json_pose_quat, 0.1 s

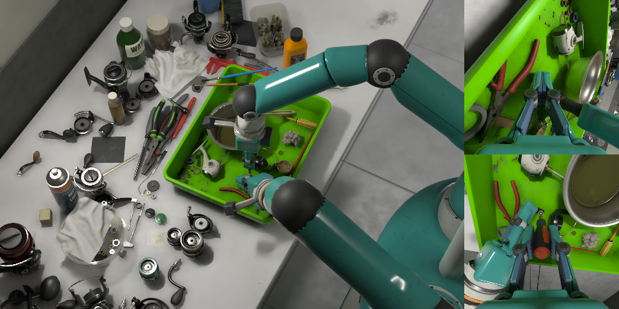R 565 -40 98, 0 -1 -100, 28 -96 1, 21. L 572 -12 23, 68 -32 -66, 50 -46 73, 0. Camera 132 734 1658, 26 -42 -87, -87 -49 -3
{"right": {"position": [0.565, -0.040, 0.098], "rotation": [0.003, 0.990, 0.141, 0.001], "gripper": 0.021}, "left": {"position": [0.572, -0.012, 0.023], "rotation": [0.322, 0.815, 0.408, 0.257], "gripper": 0.000}}

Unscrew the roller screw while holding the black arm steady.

{"right": {"position": [0.565, -0.040, 0.101], "rotation": [0.003, 0.999, 0.045, 0.000], "gripper": 0.000}, "left": {"position": [0.571, -0.012, 0.018], "rotation": [0.317, 0.817, 0.408, 0.254]}}
